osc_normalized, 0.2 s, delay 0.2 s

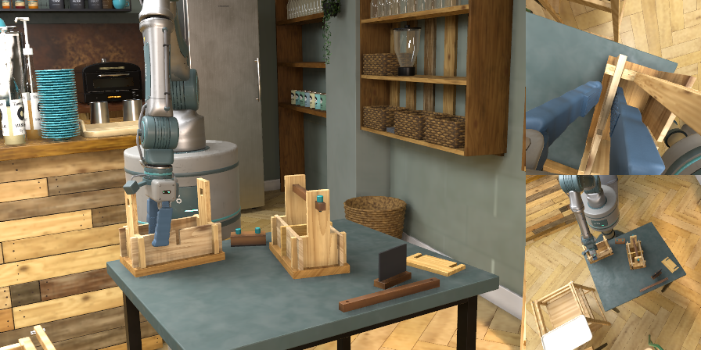R 488 -29 69, 4 -9 -100, -91 -42 0, 20. Base. Camera 1854 153 481, -98 5 -19, 6 100 -3

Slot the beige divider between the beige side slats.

[0.018, 0.053, 0.193, 0.000, -0.003, -0.029, -0.33, 0.000, 0.000, 0.000]
